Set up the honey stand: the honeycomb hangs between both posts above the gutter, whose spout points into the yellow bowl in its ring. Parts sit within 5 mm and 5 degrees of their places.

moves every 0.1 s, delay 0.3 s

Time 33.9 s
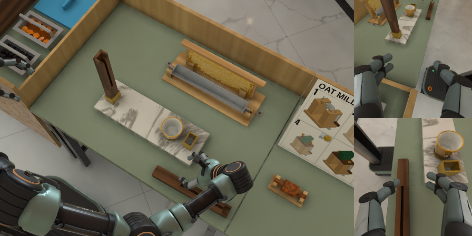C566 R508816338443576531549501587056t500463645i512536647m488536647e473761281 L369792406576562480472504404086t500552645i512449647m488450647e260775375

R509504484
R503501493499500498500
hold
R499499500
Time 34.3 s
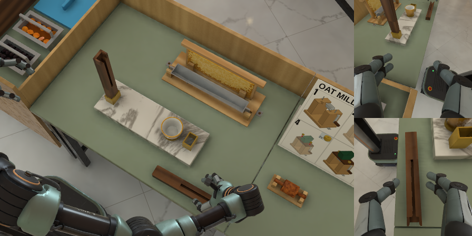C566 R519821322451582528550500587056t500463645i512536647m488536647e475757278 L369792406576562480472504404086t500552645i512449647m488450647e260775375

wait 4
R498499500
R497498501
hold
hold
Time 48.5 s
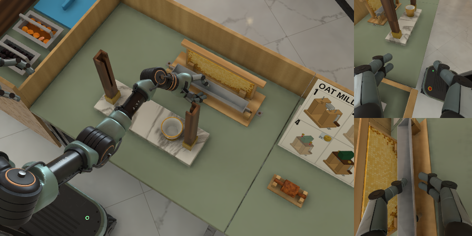C566 R522826418575565514458562434021t500481646i512519647m488519647e438770343 L369792407576562480472504404086t500552645i512449647m488450647e260775375

Rt500505500i500494500m500495500
Rt500505500i500494500m500495500
Rt500505500i500494500m500495500
Rt500504498i500496498m500496498
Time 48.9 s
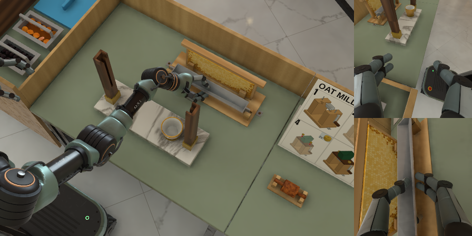C566 R523826419575565514458563434008t500487646i512512647m488513647e439769344 L369792407576562480472504404086t500552645i512449647m488450647e260775375

Rt500514493i500489494m500489495
Rt500523487i500482490m500483491
Rt500525485i500480489m500481490
Rt500525485i500479489m500481490
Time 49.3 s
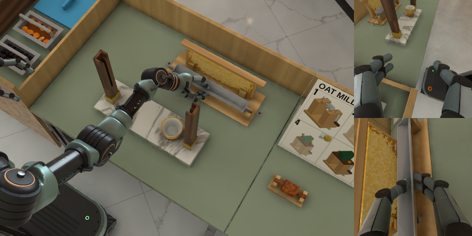C566 R523826419575565514458563434002t500490646i512508648m488510647e439769344 L369792407576562480472504404086t500552645i512449647m488450647e260775375

R499494499
R499489499t500524486
R500477499
R500465498
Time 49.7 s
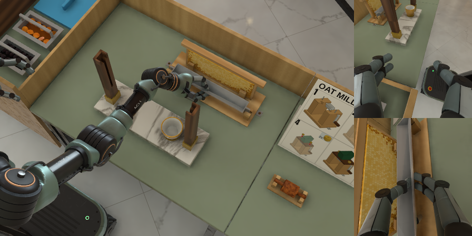C566 R523826419575565514458562434000t500492645i512508647m488508646e439769344 L369792407576562480472504404086t500552645i512449647m488450647e260775375

R501454497500501500500
R503449495500503500500
R506446493500505500500
R507448491499506500500
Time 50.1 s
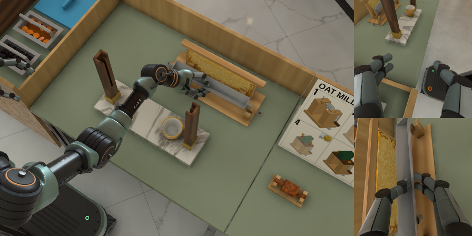C566 R523818419575565514458562434000t500492645i512507647m488508646e438771342 L369792407576562480472504404086t500552645i512449647m488450647e260775375

R507457492499506499500
R505471493500505499500
R502484496
hold
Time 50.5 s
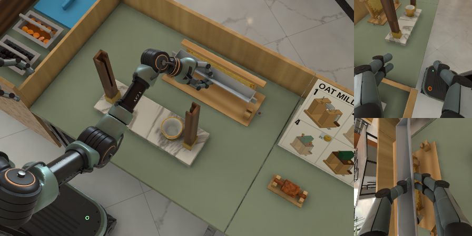C566 R525797416575565510454562436000t500492645i512507647m488508646e439770343 L369792407576562480472504404086t500552645i512449647m488450647e260775375

hold
hold
B499499502
B497494507
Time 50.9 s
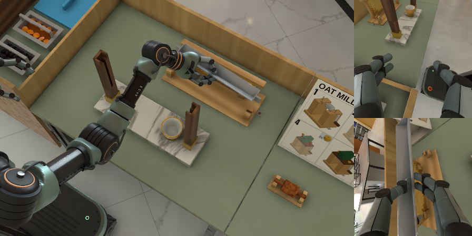C566 R526789415576565506452562438000t500492645i512507647m488508646e441768345 L369792407576562480472504404086t500552645i512449647m488450647e260775375

B494487514
B491480521
B487474528
B484468535
B482462542
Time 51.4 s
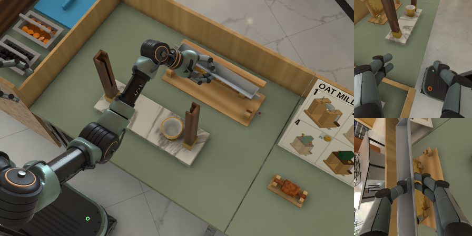C566 R525789417576565508453562437000t500492645i512507647m488508646e441768344 L368793405576562482474503404086t500552645i512449647m488450647e260775371

R500498498 B480456548
B478451554
B476446559
B474443562
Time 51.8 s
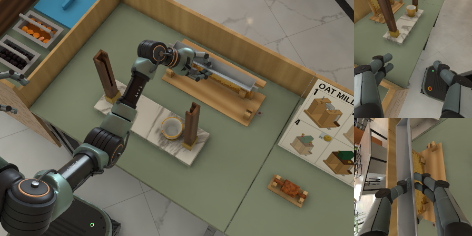C566 R522789421575565515460562433000t500492645i512507647m488508646e446768341 L367792394578562489484504401086t500552645i512449647m488450647e263775350

B472438567
B472436569
B471433573
B471432574
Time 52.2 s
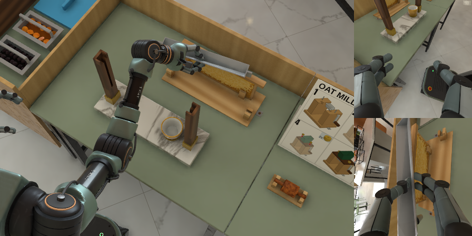C566 R515789429571565528472562427000t500492645i512507647m488508646e453768337 L367792376578562503501504400086t500552645i512449647m488450647e272775314

B471432574
B471432573
B471433572
B471434572
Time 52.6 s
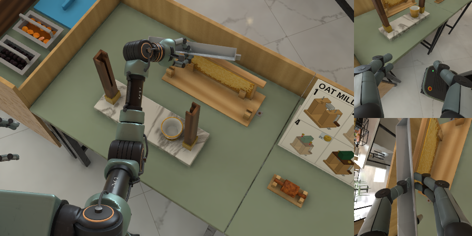C566 R505789436564565542488562423000t500492645i512507647m488508646e464768334 L371792353576562519522504402086t500552645i512449647m488450647e291775273

B472437570
B473440565
B475444561
B476447558
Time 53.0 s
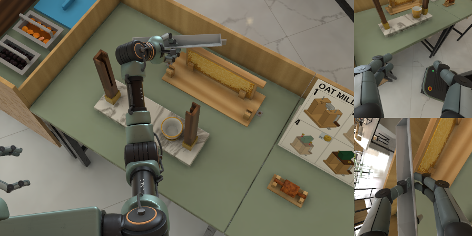C566 R494789442553565554505562422000t500492645i512507647m488508646e475768333 L380792332570562535542504409086t500552645i512449647m488450647e319775237

B479453552
B481458546
B483463540
B485469534
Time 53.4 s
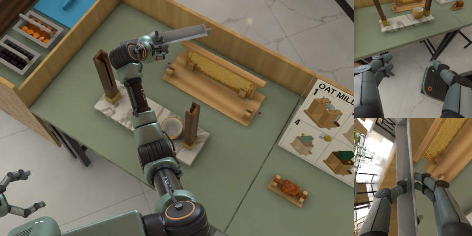C566 R483789444542565563519562424000t500492645i512507647m488508646e484768334 L391792316562562547558504419086t500552645i512449647m488450647e348775211

B488476527
B491483520
B495490512
B498496505
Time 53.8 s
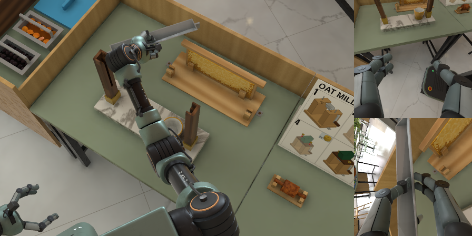C566 R476790445534565568528562427000t500492645i512507647m488508646e490768336 L400792307556562554567504426086t500552645i512449647m488450647e371775197

hold
hold
hold
hold
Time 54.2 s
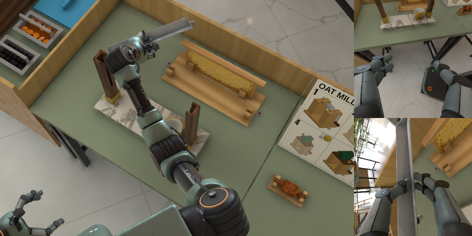C566 R473789445531565569531562428000t500492645i512507647m488508646e492768336 L404792304554562557570504429086t500552645i512449647m488450647e378775193

hold
hold
hold
R509497496500508501500
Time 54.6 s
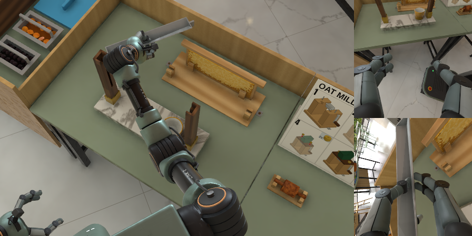C566 R473789445531565569531562428000t500492645i512507647m488508646e492768336 L403792304554562557570504429086t500552645i512449647m488450647e378775193

R519495493499516501500
R528495491498524502500
R533495489498529502500
R534497487499531502500
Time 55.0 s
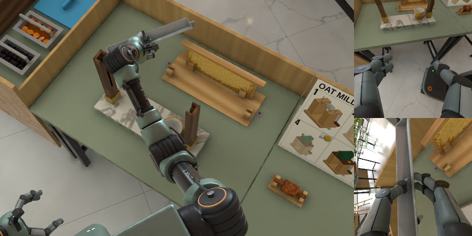C566 R474789445534565568528562427000t500492645i512507647m488508646e492767336 L403792304554562557570504429086t500552645i512449647m488450647e378775193

R533498486500532502500
R531500486501531502500
R529500486501531503500
R528502485502531504500
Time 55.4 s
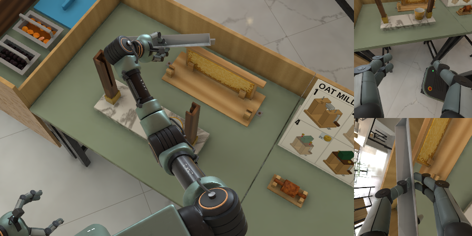C566 R487788440555568549496560420000t500492645i512507647m488508646e492761342 L403792304554562557570504429086t500552645i512449647m488450647e378775193

R526502485504531505500
R524503487505530507500
R522502489506530508500
R519502491507530510500
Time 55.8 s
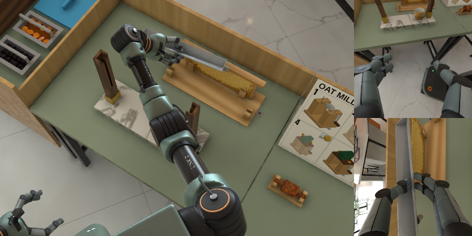C566 R500789434568570521459561432000t500492645i512507647m488508646e493752349 L403792304554562557570504429086t500552645i512449647m488450647e378775193

R515501493508529511500
R511499495509528512500
R508499496510527512500
R505499498510527512500
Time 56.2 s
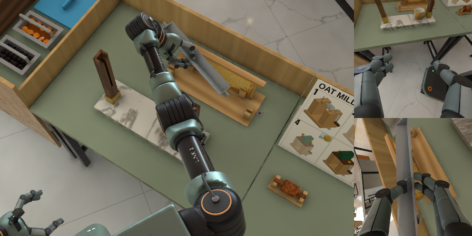C566 R509792430564577498428559462000t500492645i512507647m488508646e498742356 L403792304554562557570504429086t500552645i512449647m488450647e378775193

R503499499508527512500
R500497499508527512500
R497497498507528513500
R493499497505529513500
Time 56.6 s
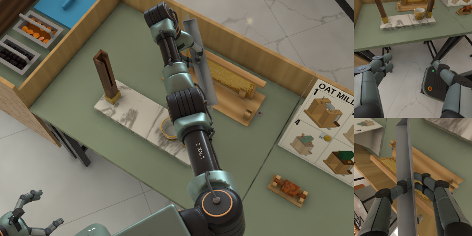C566 R512793429546588486412547502000t500492645i512507647m488508646e505737359 L403792304554562557570504429086t500552645i512449647m488450647e378775193

R491499497503529512500
R489500495501528511500
R488501494500529511500
R488502493498529511500
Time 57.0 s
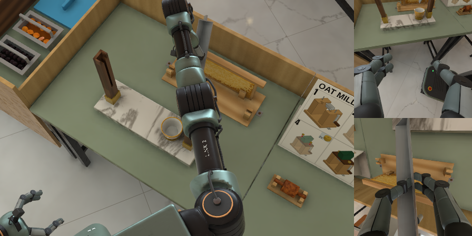C566 R510793429522596480414528543000t500492645i512507647m488508646e511734361 L403792304554562557570504429086t500552645i512449647m488450647e378775193

R489503492496530511500
R490503492494529510500
R490503491492529510500
R490501491490528510500
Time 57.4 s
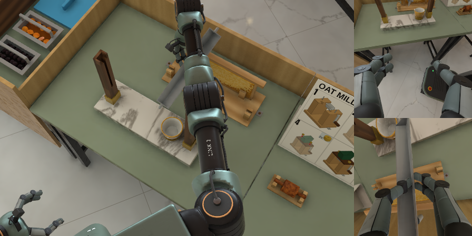C566 R504794427497597476436517575000t500492645i512507647m488508646e515734362 L403792304554562557570504429086t500552645i512449647m488450647e378775193

R491500492489528510500
R492497493489528510500
R492494494488528510500
R492489495487527510500
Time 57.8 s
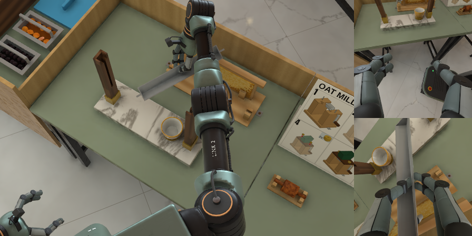C566 R499796424472592472469519593000t500492645i512507647m488508646e520737361 L403792304554562557570504429086t500552645i512449647m488450647e378775193

R491483496486527511500
R491473495486526510500
R491461493486526509500
R490450487488522507500
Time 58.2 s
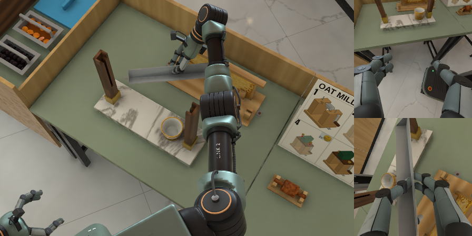C566 R495794423448581472504534594000t500492645i512507647m488508646e527742359 L403792304554562557570504429086t500552645i512449647m488450647e378775193

R490445482490518506500
R490443477493514504500
R489445473495510503500
R485449467497507502500
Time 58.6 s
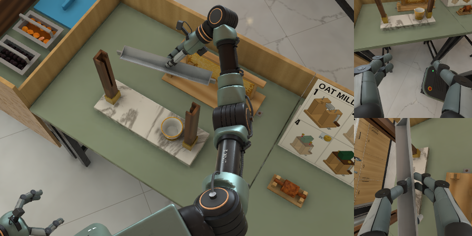C566 R491779420431569480530553579000t500492645i512507647m488508646e537751353 L403792304554562556570504429086t500552645i512449647m488450647e378775193

R481456464498506502500
R478470460499504502500
R478484461
R485499474500501501500
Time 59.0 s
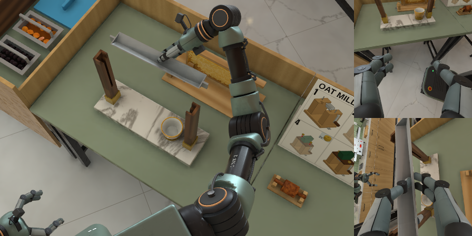C566 R486757410426566487540560569000t500492645i512507647m488508646e549753348 L403792304554562557570504429086t500552645i512449647m488450647e378775193

R495508490
R500509498
R501503500t500523486i500478488
hold
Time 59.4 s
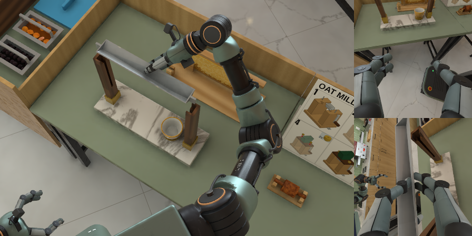C566 R478749395425565490543560567000t500492645i512507647m488508646e555755344 L403792303554562557570504429086t500552645i512449647m488450647e378775193

hold
hold
hold
R500499499
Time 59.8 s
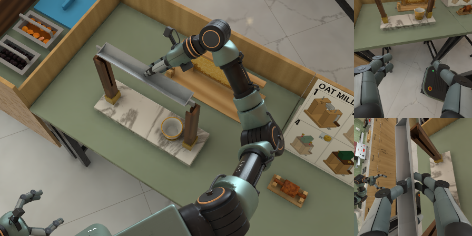C566 R478752395424564490543561567000t500492645i512507647m488508646e556756342 L403792304554562557570504429086t500552645i512449647m488450647e378775193

hold
hold
hold
hold
hold
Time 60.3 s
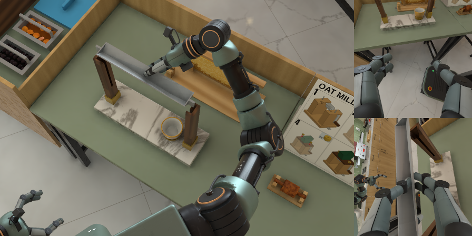C566 R477752395424564490542561567000t500492645i512507647m488508646e556756342 L403792304554562557570504429086t500552645i512449647m488450647e378775193

R500498498
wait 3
R500502498
R500505497500501499500
R500508497
R501507498
R502505498
R503503498
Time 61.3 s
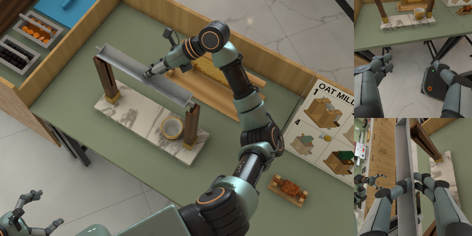C566 R477754395425565490543560567000t500492645i512507647m488508646e556757342 L403792304554562557570504429086t500552645i512449647m488450647e378775193

R502503498499500499500
R501504498498500498500
R499506499
R499507500499500498500
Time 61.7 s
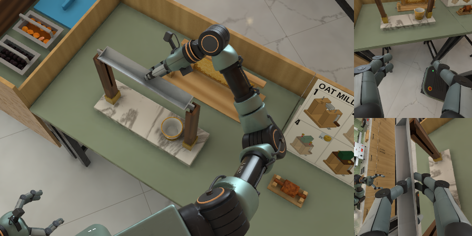C566 R478757394425565490544560567000t500492645i512507647m488508646e558757340 L403792304554562557570504429086t500552645i512449647m488450647e378775193

R499507499
R500505498
R501505498
R501505499
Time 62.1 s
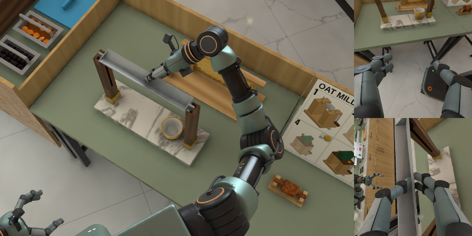C566 R478760394427567489545560566000t500492645i512507647m488508646e556759340 L403792304554562557570504429086t500552645i512449647m488450647e378775193

R501506499
R500505499
hold
hold
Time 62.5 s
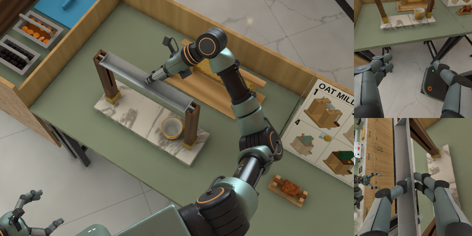C566 R478763394427567489546560565000t500492645i512507647m488508646e556760340 L403792304554562557570504429086t500552645i512449647m488450647e378775193

hold
R500505498
R500513499501499500500
R500524499
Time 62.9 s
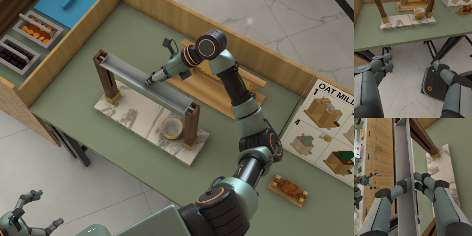C566 R478765394427567489546560565000t500492645i512507647m488508646e556761339 L403792304554562557570504429086t500552645i512449647m488450647e378775193

R501531499500500500500
R501535498
R500535499
R500534499
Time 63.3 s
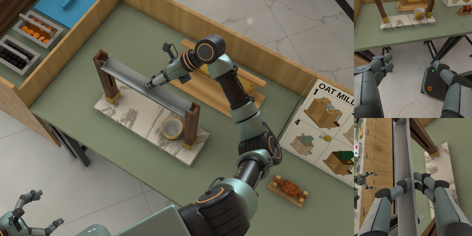C566 R477772394427567489545560566000t500492645i512507647m488508646e556763337 L403792304554562557570504429086t500552645i512449647m488450647e378775193

R500535499
R500535499
R500534499
R501527499
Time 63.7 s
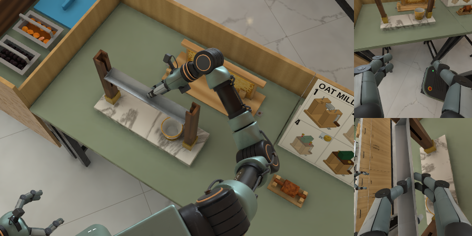C566 R477788394427567489545560566000t500492645i512507647m488508646e554768333 L403792304554562557570504429086t500552645i512449647m488450647e378775193

R501518499
R500510499
R500506498t500518491i500483491m500485493
Rt500506497i500494497m500495498
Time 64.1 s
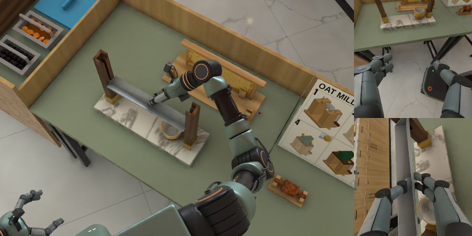C566 R477801395427567489545560566000t500492645i512507647m488508646e552773329 L403792304554562557570504429086t500552645i512449647m488450647e378775193

Rt500499500i500501500m500501500
Rt500498500i500502500m500502500
R500501499t500497500i500503500m500504500
Rt500497500i500504500m500504500
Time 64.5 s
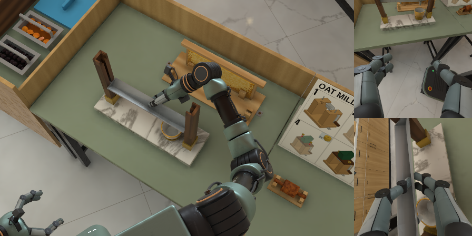C566 R477803394427567489545560566000t500491645i512508647m488509646e551773328 L403792303554562557570504429086t500552645i512449647m488450647e378775193

Rt500493500i500508500m500506500
Ri500506500
Rt500496500
hold
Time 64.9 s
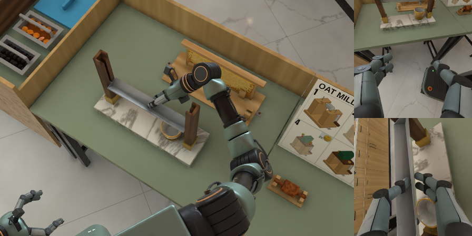C566 R477804394427567489545560566008t500487645i512511647m488512646e551774328 L403792304554562557570504429086t500552645i512449647m488450647e378775193

Rt500498501
hold
hold
Rm500501500
hold
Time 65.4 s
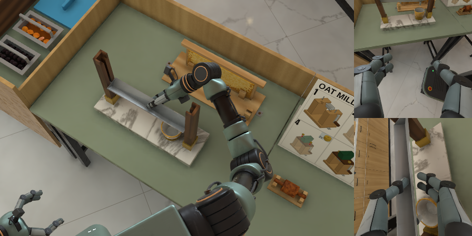C566 R477804394427567489545560566017t500482645i512517647m488516646e551774328 L403792304554562557570504429086t500552645i512449647m488450647e378775193

R504496499
R510490500
R518484502t500497500i500504500m500503500
R525479503501500500500
R535476508503500499500t500493500i500508500m500508501
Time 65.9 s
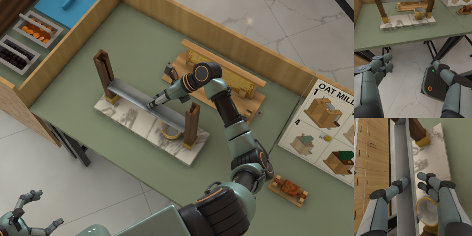C566 R478803394427567489545560566019t500481646i512517647m488517646e551773328 L403792304554562557570504429086t500552645i512449647m488450647e378775193

R545476514506500498500t500490500i500510500m500510501
R552480521509499496500m500509500
R554487525512499495500
R553493528515499494500
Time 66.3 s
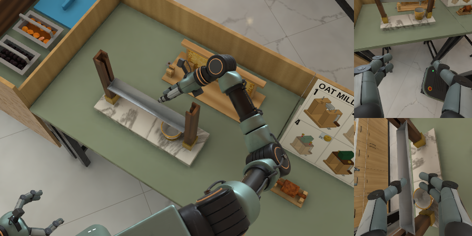C566 R490794398428569491546557568028t500477646i512522647m488522647e561766330 L403792304554562557570504429086t500552645i512449647m488450647e378775193

R554498529516500493500
R553501529516500493500
R553504529517500493500
R553508529518500493500
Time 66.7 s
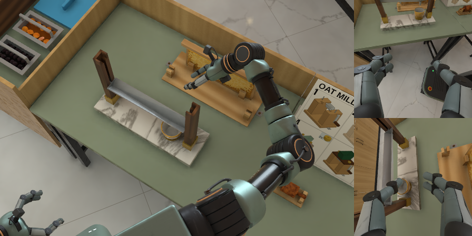C566 R513790410433574503549540578042t500470646i512529647m488529647e573753331 L403792304554562557570504429086t500552645i512449647m488450647e378775193

R552513528517501493500
R546515523515501493500
R536515517512501494500
R521511509507501496500
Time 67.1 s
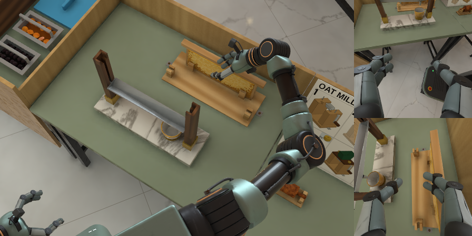C566 R535793423440577522551516584043t500469646i512529647m488529646e578746331 L403792304554562557570504429086t500552645i512449647m488450647e378775193

R509505503504501498500
R502501500
R500499499
hold
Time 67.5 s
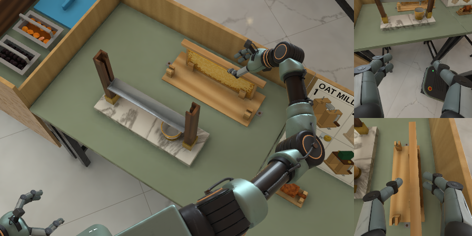C566 R549799430445577534553500585043t500469646i512529647m488529646e577746331 L403792304554562557570504429086t500552645i512449647m488450647e378775193

hold
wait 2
R491511504
R483522509
R478527511
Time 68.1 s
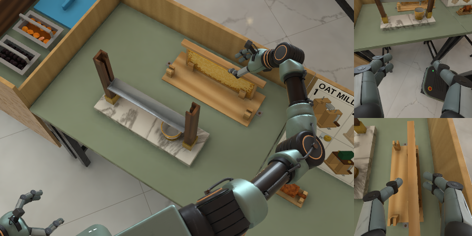C566 R549799431446577535553499585043t500469646i512529647m488529646e577746331 L403792304554562557570504429086t500552645i512449647m488450647e378775193

R482522511t500501500i500499500
R487516507t500505499i500497500m500497500
R492510504t500504500i500496500
R496505501t500512500i500489500m500489500
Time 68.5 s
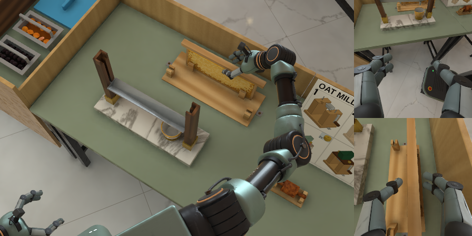C566 R543807434445576534553499585043t500469646i512529647m488529646e569753335 L403792304554562557570504429086t500552645i512449647m488450647e378775194

Rt500512500i500488500m500488500
Rt500513500i500487500m500488500
Rt500502499i500498499m500495500
Rt500512495i500491496m500493497
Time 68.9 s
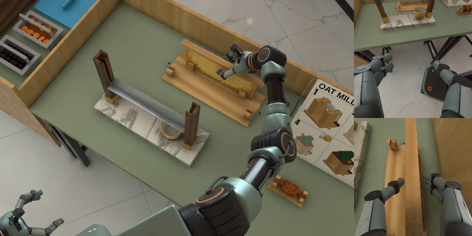C566 R539812436446576534553499585034t500475646i512525647m488525647e563756338 L403792304554562557570504429086t500552645i512449647m488450647e378775193

Rt500522489i500484492m500486493
Rt500528486i500479491m500481491
R500497499
R501489499i500479492m500481493
